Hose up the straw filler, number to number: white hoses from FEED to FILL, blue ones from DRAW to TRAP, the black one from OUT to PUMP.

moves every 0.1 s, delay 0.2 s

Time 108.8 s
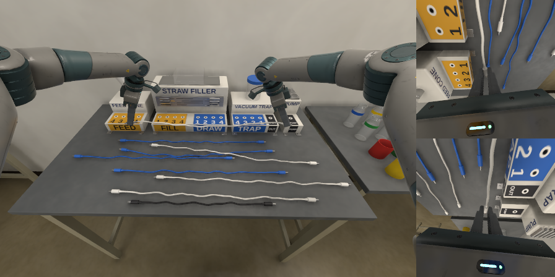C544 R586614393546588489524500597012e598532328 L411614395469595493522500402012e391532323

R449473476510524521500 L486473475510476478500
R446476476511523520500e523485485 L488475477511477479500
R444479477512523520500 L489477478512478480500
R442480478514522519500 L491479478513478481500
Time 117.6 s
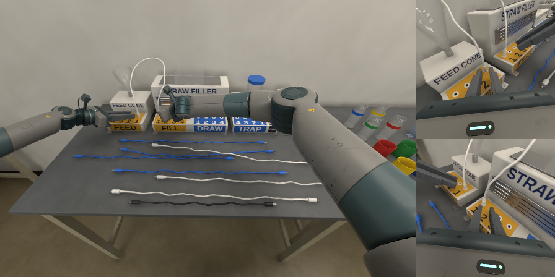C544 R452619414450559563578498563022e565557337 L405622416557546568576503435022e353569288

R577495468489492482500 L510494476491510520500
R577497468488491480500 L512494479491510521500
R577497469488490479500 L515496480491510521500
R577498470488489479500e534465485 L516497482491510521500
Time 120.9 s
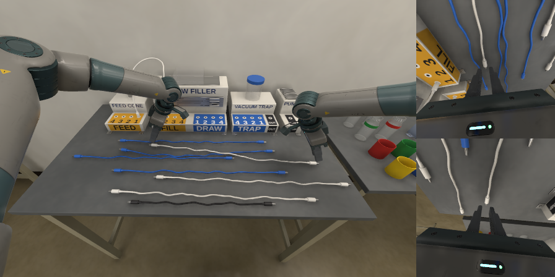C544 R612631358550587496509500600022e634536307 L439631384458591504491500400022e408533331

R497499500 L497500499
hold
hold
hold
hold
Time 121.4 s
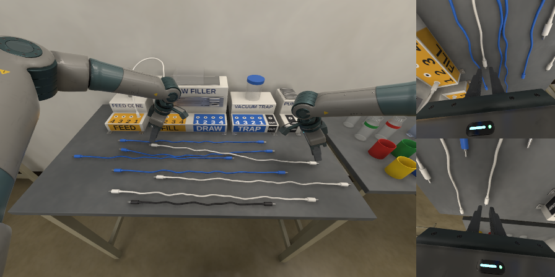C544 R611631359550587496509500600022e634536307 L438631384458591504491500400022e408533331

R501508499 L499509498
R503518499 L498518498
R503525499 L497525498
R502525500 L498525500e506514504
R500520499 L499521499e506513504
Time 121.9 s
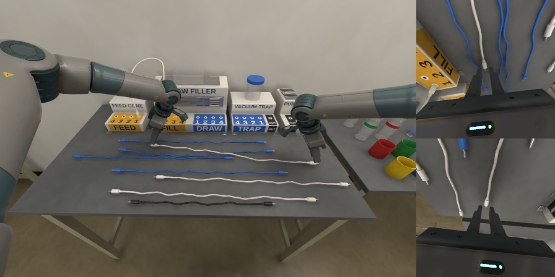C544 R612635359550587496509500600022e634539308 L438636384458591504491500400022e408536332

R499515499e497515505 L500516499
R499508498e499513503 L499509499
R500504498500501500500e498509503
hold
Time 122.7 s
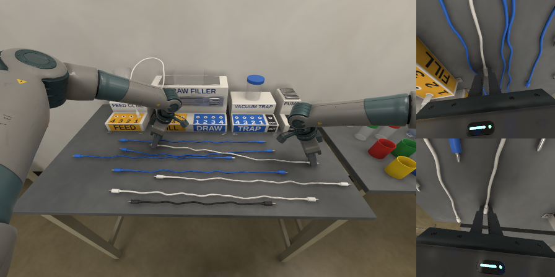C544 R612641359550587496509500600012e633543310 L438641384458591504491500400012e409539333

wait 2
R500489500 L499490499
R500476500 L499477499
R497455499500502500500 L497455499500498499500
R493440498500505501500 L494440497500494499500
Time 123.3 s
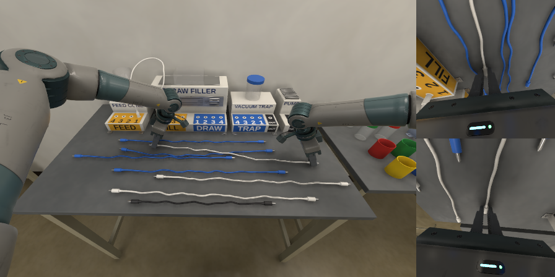C544 R612640359550587495509500600012e634542309 L437640384458591504491500400012e409537332

R484436497501512504500 L487436495500486495500
R475441499502518509500 L481441494500478491500e476474484
R466451501503522513500 L476452493501473486500e465481480
R459460503505523516500 L475461492503471483500e457487476
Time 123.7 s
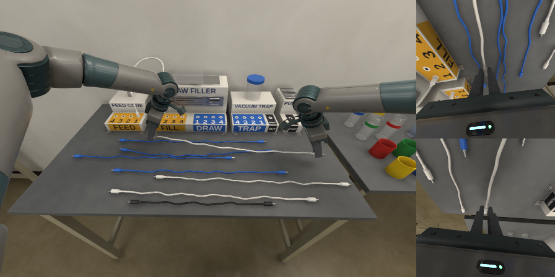C544 R609622359547588493517499599012e634534306 L435622383460592501500500400012e402527328

R452467503507523519500 L475467489505472480500e448492470
R446471503509523520500 L476470488507473479500
R440473503511523521500e501492496 L476472487509473478500
R436475505513522521500 L477475487510474478500
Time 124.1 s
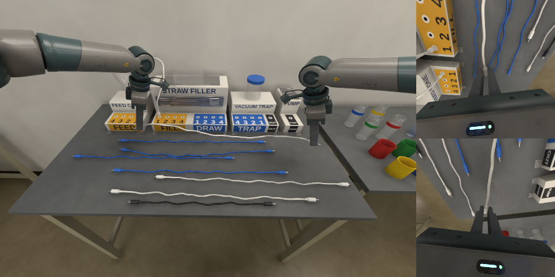C544 R596609360527596488542499591012e634529305 L428609381480598494532501405012e386523317

R434477506514521520500 L479477488512474479500
R433479506515520519500 L481479489513476480500
R431480507516518518500 L482479489515478481500
R429481507518516518500e495495503 L480480489516481482500
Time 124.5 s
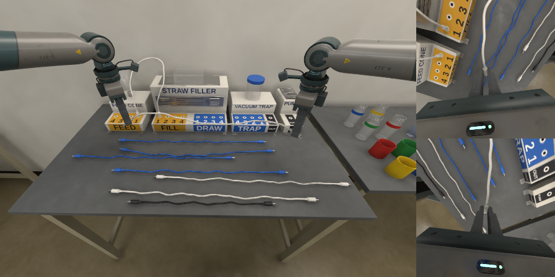C544 R575601362503600499564499577012e635527304 L420601377505600505559501419012e367524302

R428481508519512518500e493495505 L478481489518485481500
R427482508520509518500e492497507 L475482489519490481500
R427483508521505518500e490501510 L472483490520494481500
R426485509522502518500e488505514 L471484493521497482500
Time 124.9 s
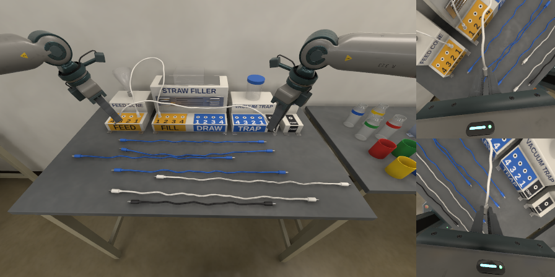C544 R552595364485597520577499564012e633525305 L413595374522594526575501434012e350531282

R424487509522500518500e483509519 L474486496521499482500
R423489509522499518500e475513525 L477489498520500483500
R421492509519499516500e466516532 L482491500518500485500
R420493510517499513500e456517537 L484492503516500487500
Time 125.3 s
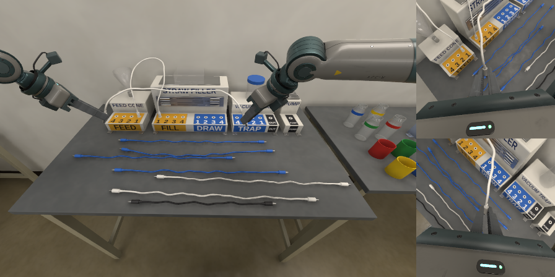C544 R527590368468585543579499561012e628527311 L404591372539579548577500436012e340544261

R419495514513499510500e446516540 L485494507513500490500
R418496518510499508500e436516540 L485495513510500493500
R419497524507499506500e430512537 L487497519506500496500
R422499529e426510533 L489498525503500498500
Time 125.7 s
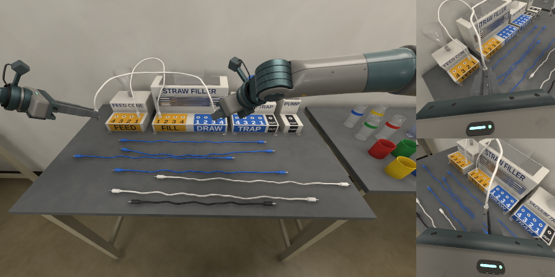C544 R501589372456570556579500562012e611531323 L399588374550563560577500436012e337550252

R426501535e424509528 L493500531
R429504540502500501500e426510523 L497503537501500499500
R433509544502500501500e427517519 L502509542502499499500
R438515548503500502500e432522515 L507515546503499498500
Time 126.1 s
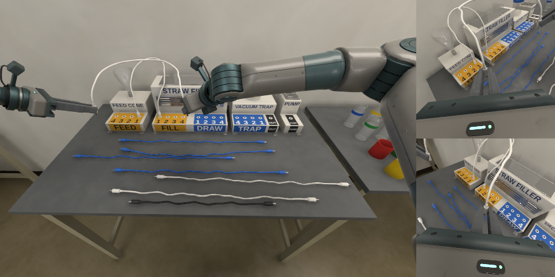C544 R475589382453566558578500562012e587534333 L395588382552559562577500436012e339548259

R446523553505500503500e438533512 L513523551504499498500
R456531557507500504500e446541509 L516529555506500496500
R470538561508500505500e458549506 L516537560507500495500
R483543563508501506500e467551504 L514543561507499495500
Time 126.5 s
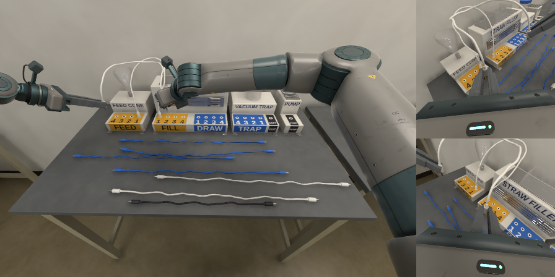C544 R454594398452564560578500562012e567542337 L397594398553556564577500436012e345548274

R494546558508501506500 L510546556508499495500
R501547549508500506500 L506546548507499495500
R503542534507500504500 L502541533506499495500
R505535522505500503500 L501533519505499496500
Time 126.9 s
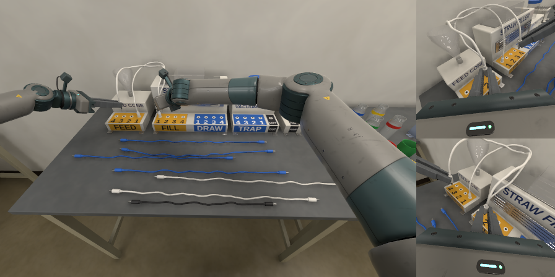C544 R446608417448556565578501562012e557558337 L401608418556548567577500436012e353561290

R504522510 L501521508503499498500
hold
hold
hold
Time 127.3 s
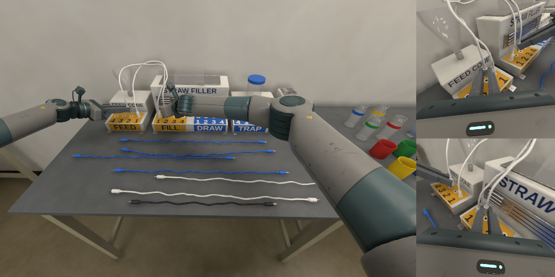C544 R447619425446551567578501562012e556568336 L401619425558542570577500436012e357570294

L501499499
hold
R501499499
R501499499501500500500e495498500
L503497499
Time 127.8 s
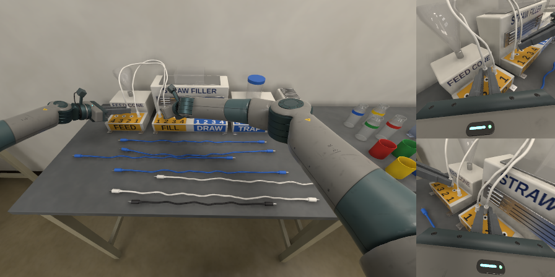C544 R447620425446550567578500562012e556568336 L401620425558542570577500436012e358570295

hold
L503497499
hold
hold
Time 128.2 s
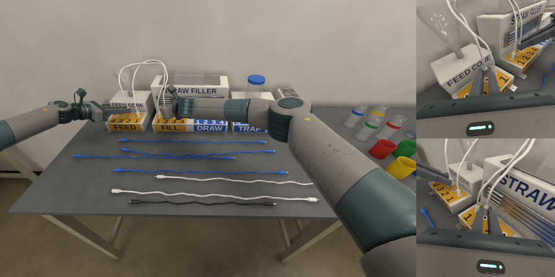C544 R447620425446550568578500562012e555568336 L401620425558542570577500436012e358570295

hold
R503501499 L500502499
R505504499 L499506500
R505508499 L500510500
R503511499 L500511500
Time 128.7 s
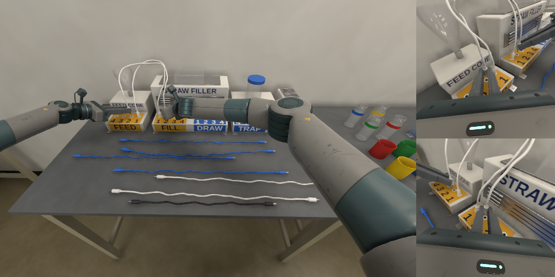C544 R448621425446550568578500562012e556568336 L401620425558542570577500436012e358571295

R502512498 L501511499500500501500
R501513498499500499500 L500512499499500501500
R501512498 L501512499499500501500
R501512498498500499500 L501513498498500502500
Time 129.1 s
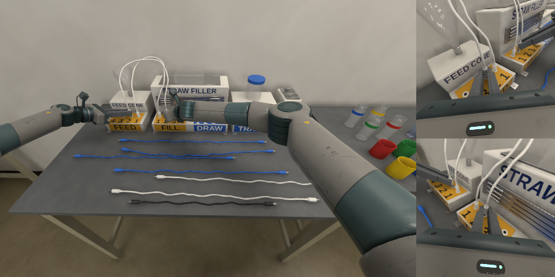C544 R448625425446550568578500562012e556571336 L401624426558542570577500436012e359573296

R501512499 L501512498
hold
hold
hold
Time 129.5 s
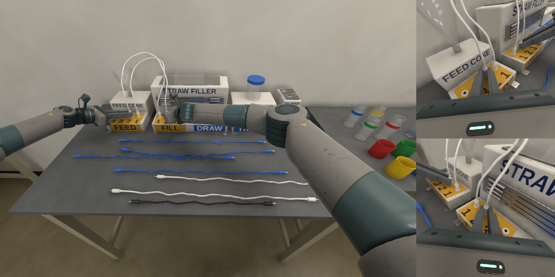C544 R448626426446550568578500562012e554572337 L401626427557543570577501437012e359575297

hold
hold
hold
hold
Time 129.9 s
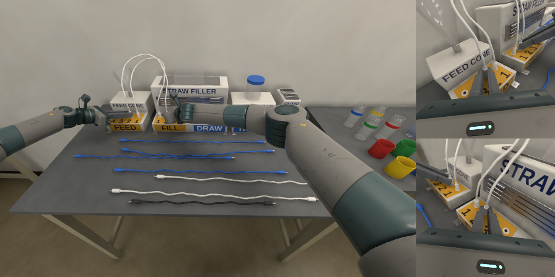C544 R448626426446550568578500562012e554573337 L400626427557542570577501437012e359575298

R501515498497500498500 L501515498497500502500
R501522498496500497500 L501522498496500503500
R501529498495500496500 L501529498495501504500
R501534498494500496500 L501534498494501504500
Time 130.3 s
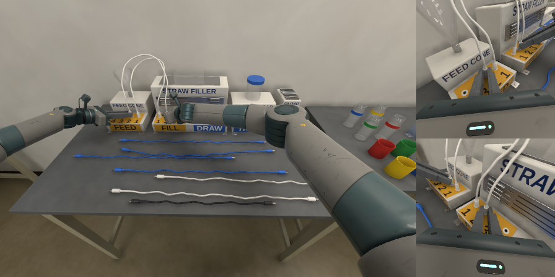C544 R447627427446551568578500562012e553573337 L400626427557542570578501437012e359575298

R501532498 L501532498494501504500
R501530498 L501530498
R501522498496501497500e496498500 L501522498495501503500e502496504
R501513498497501498500e501496501 L501512498496501502500
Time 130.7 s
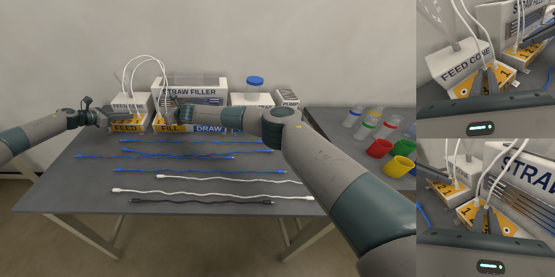C543 R447628429446550568578500562012e550574339 L400628429556543571578501437012e360577302

R501504498499500499500 L501504498498501500500
R501497498500500500500 L501497498499501500500
R501496498 L501495498500501500500
hold
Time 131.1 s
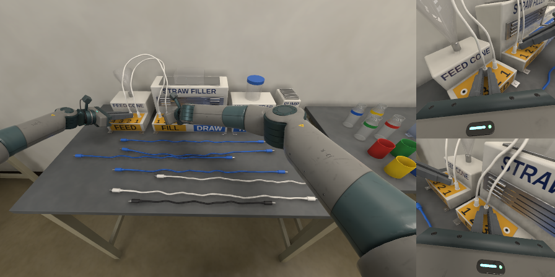C544 R448627426446550568578500562012e554573337 L401627427557542570577500437012e360575298

hold
hold
R501496498501500501510 L501495498501500500511
hold
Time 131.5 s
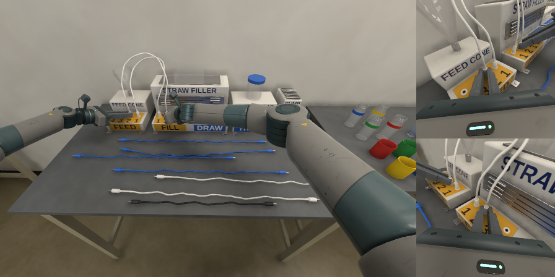C544 R448627425447551568578500562012e555572335 L401627426558543570577500436012e359574296

hold
hold
R502499498 L501500498
R508494490 L497496493
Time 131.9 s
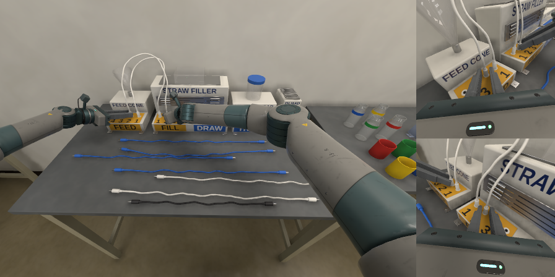C544 R448626425446550568578500562022e555572336 L401626426558542570577501436023e359574296

R517487480 L492492485
R531481469500500499500 L486485474499500501500
R543479462499499498500e555484500 L485482465499501502500
R555481458497498495500e562473498 L491481457498503505500
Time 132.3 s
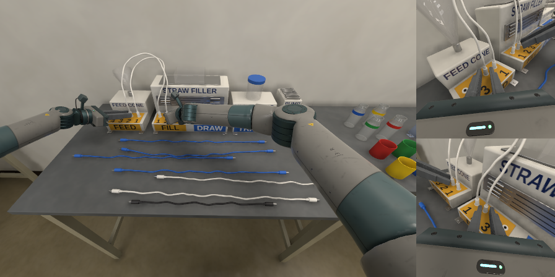C544 R452623420446550568579500562022e563572336 L399624422558542570577500436023e356572292

R565485456496496493500e565466495 L501484452496505509500
R571490457494494489500e565457491 L512488453494507513500
R574494458492493486500 L519492455492508516500
R574495460490492483500e550439486 L522495460492509518500e495476495
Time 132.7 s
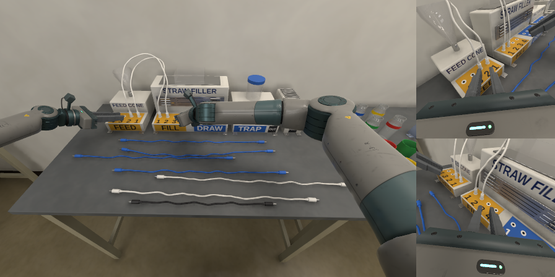C544 R472618407448556565576496565022e586563335 L397619408556550566574505433023e348563281

R574497461489491481500e542436483 L522497463491510520500e499465499
R573497462489491479500e536436481 L523497465491510520500e505464507
R574498463488490479500e531443479 L525497465491510521500
R575498463488490479500e530450477 L526496465491510521500
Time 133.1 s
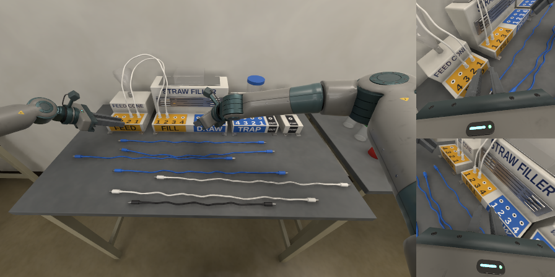C544 R495617395455571554568489572022e602544329 L404619396551566555565512425023e346553279

R577498462488490479500e529458476 L526498466491510521500
R576499462488490479500e528466476 L526498467491510521500
R574499463488491478500e524472478 L526499468491510521500
R574500464488491479500e522478479 L526499469491510520500
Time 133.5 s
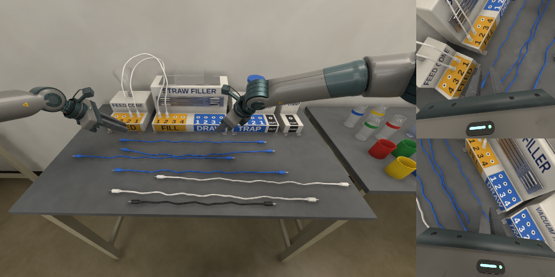C544 R520617383469586540556483581022e613529321 L413618385539582542552518417023e349541283

R574500464488491479500e521482480 L526500469491509520500
R575500464488490479500e521484480 L527499469491510520500e525484530
R576500464488490478500e519486481 L528500468491510521500e527486532
R575501464488490478500 L528500469491510520500
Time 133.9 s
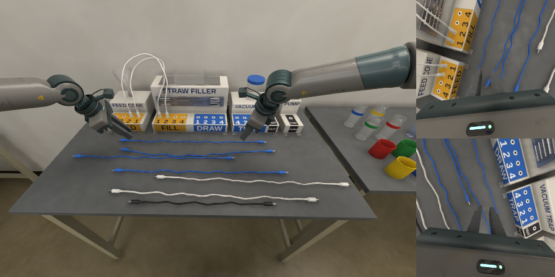C544 R544617372487596526543482588022e621522314 L421618375522593530538520410023e355533290

R575501465488490479500e522502483 L528501470491510520500
R574502465489491479500e521505484 L528501470491509520500
R574503465489491479500e524512484 L528502470491509520500
R574504465489491479500e522513485 L528503470491509520500
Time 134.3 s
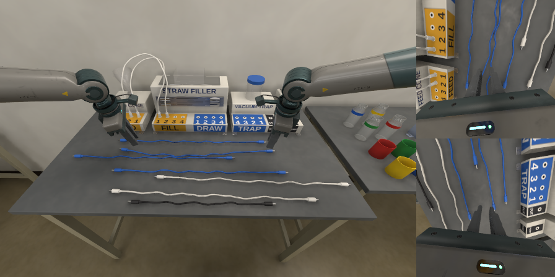C544 R568617361507599514529484594022e629520307 L431618365503598519523518404023e366527301

R574504466489491479500e523519485 L527503470491510520500
R574505465489491479500e524520483 L527504470491510520500
R575507465489491480500e524521481 L527506470491510519500
R575509465490492482500e528525476 L529509469492509518500
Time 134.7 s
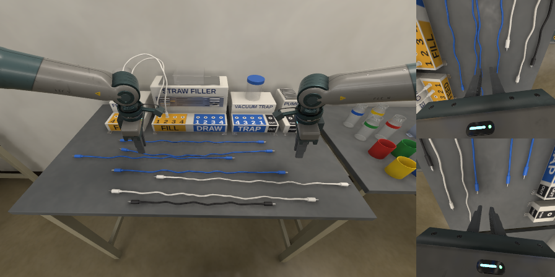C544 R592619350529596505516490598022e638525300 L440620356482598510509511401023e382520314

R574511465492493484500e531526470 L530512468492508517500
R569515467494495488500e531524466 L529516469494506514500
R562518470496497491500e528523466 L526520472495505511500
R547521477e522523472 L519521479
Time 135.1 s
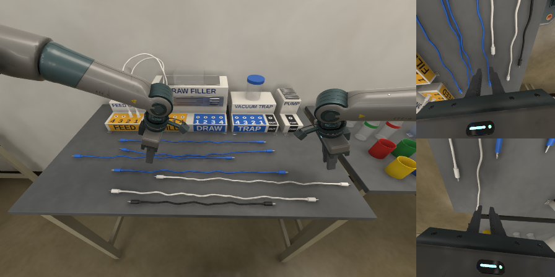C544 R616623339546589499506498600022e648533290 L449623346463593504498503400023e403518325

R530521484498499497500e516525481 L511521486498502503500
R515515491 L504515493
hold
hold
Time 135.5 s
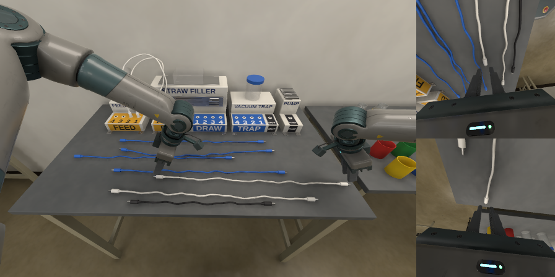C544 R629630333549587497504500600022e654541282 L454630341458590502495500400023e412522330

hold
hold
hold
hold
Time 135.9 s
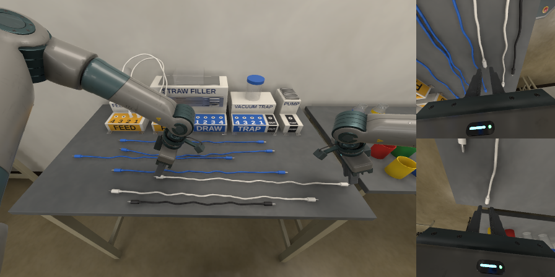C544 R629631333550587497504501600022e655542282 L455631340458591502495500400023e413523330

L498500500
L497500500
hold
hold
hold
